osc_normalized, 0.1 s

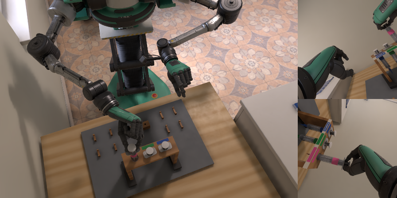R 762 -51 283, 91 -8 -41, 14 98 12, 5, tips 13 32 125, 17 58 124, 7 45 63, -10 43 56, -21 38 54. L 568 158 239, 80 14 -58, -57 -11 -82, 22, tips 15 -21 124, 15 -73 125, 7 -44 74, -10 -40 66, -22 -39 59. Base. Camera 1027 -22 1000, -52 6 -85, 17 98 -3

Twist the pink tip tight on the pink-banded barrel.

[0.000, -0.004, -0.056, 0.000, 0.000, 0.000, 1.00, 0.000, 0.000, 0.000, 0.000, 0.000, 0.000, 0.000, 0.000, 0.000, 0.000, 0.000, 0.000, 0.000, 0.000, 0.000, 0.000, 0.000, 0.000, 0.000, 0.000, 0.000, 0.53, 0.000, 0.000, 0.000, 0.000, 0.000, 0.000, 0.000, 0.000, 0.000, 0.000, 0.000, 0.000, 0.000, 0.000, 0.000, 0.000, 0.000, 0.000]
